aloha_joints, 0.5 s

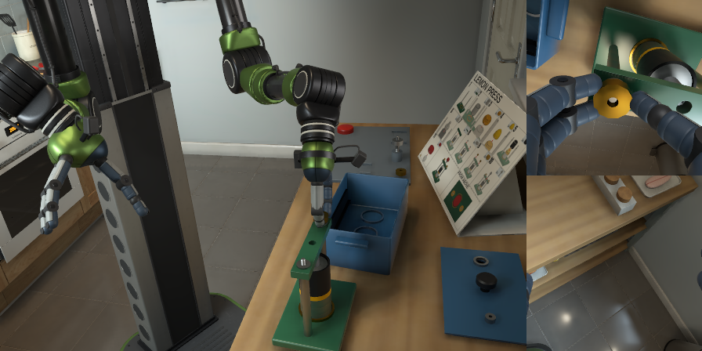R joints 34 -11 135 41 -105 53, 454 -356 333, 67 -24 -71, 1 -95 32, 126, tips 0 -75 146, 12 74 147, -12 74 147. L joints -19 17 86 23 -70 143, 585 1 200, 0 0 -100, 58 -81 0, 20, tips 0 20 144, 12 -18 146, -12 -17 146. Torso joints 827. Base. Camera 1101 -579 707, -67 58 -47, 69 72 -9
[-0.336, 0.301, 1.500, 0.403, -1.223, 2.502, 0.16, 0.000, 0.020, 0.144, 0.012, -0.018, 0.146, -0.012, -0.017, 0.146, 0.586, -0.195, 2.360, 0.721, -1.838, 0.920, 1.00, 0.000, -0.075, 0.146, 0.012, 0.074, 0.147, -0.012, 0.074, 0.147, 0.827, 0.000, 0.000, 0.000]

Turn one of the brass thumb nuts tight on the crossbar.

[-0.281, 0.490, 1.210, 0.710, -1.754, 1.552, 0.02, 0.000, 0.008, 0.140, 0.012, -0.008, 0.143, -0.012, -0.008, 0.143, 0.583, -0.193, 2.356, 0.719, -1.836, 0.921, 1.00, 0.000, -0.075, 0.146, 0.012, 0.074, 0.147, -0.012, 0.074, 0.147, 0.828, 0.000, 0.000, 0.001]
